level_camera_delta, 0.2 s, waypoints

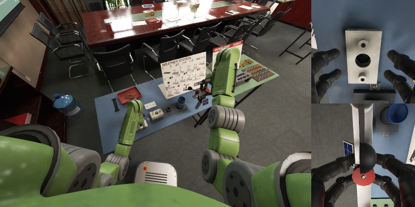R 341 534 458, 0 100 -1, -42 1 91, 16, tips 18 -15 145, 18 17 145, -18 17 145, -18 -16 145. L -122 766 325, 0 100 0, -41 0 91, 72, tips 18 44 146, 18 -43 146, -18 -43 146, -18 43 146. Base. Camera 808, 0 83 56, 100 0 0

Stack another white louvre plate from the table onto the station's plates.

R500499500500500500485t500538473i501447454m501448459r501551456 L500514500500500500501t500500500i500500500m500500500r500500500 B500500500
